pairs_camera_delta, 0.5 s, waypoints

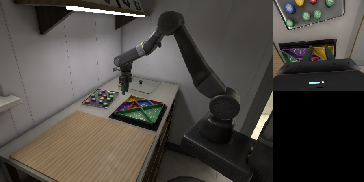R -79 3 1069, -6 91 42, 37 -37 85, 42. Base. Camera 548, 6 -91 -42

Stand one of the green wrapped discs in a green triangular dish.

position x=-123 y=+35 z=-52 rotation rx=+0.0 ry=+0.2 rz=-0.3 | base forward=+0 left=+0 turn_left=+0.0
